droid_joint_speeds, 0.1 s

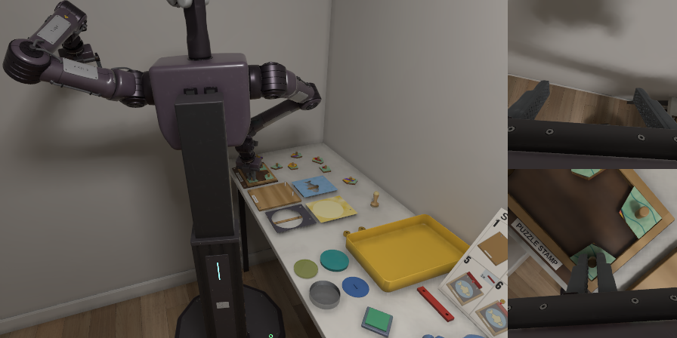R joints 61 38 -111 109 -58 -52 0, 343 -152 853, 28 -12 -95, -40 -92 0, 10. L joints 56 136 -24 125 -72 29 -48, 335 482 1377, 54 15 -83, 37 -92 8, 110. Torso joints 876. Base. Camera -1051 -100 1668, 87 -4 -48, -7 -100 -4

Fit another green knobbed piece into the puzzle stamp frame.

[-0.01, -0.04, 0.02, -0.03, -0.03, 0.00, 0.02, 1.00, 0.00, 0.00, 0.00, 0.00, 0.00, 0.00, 0.00, 0.00, 0.000, 0.000, 0.000, 0.00]
